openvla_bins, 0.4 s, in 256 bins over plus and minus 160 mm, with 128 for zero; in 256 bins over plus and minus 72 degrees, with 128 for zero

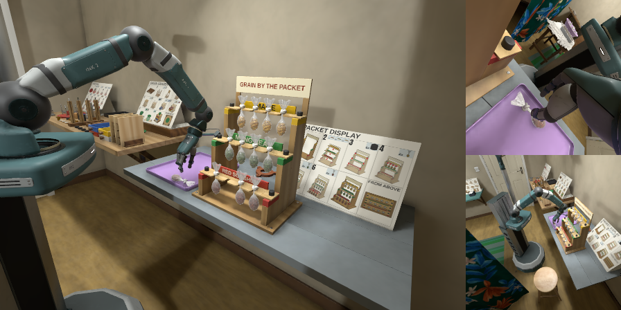R -196 52 940, -13 90 41, -53 29 -80, 19, tips 15 23 124, 15 71 125, 7 44 74. Base. Camera 446, 4 -94 -33

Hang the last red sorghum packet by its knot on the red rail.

129 131 127 125 130 129 51 128 128 128 128 128 128 128 128 128 128 128 128
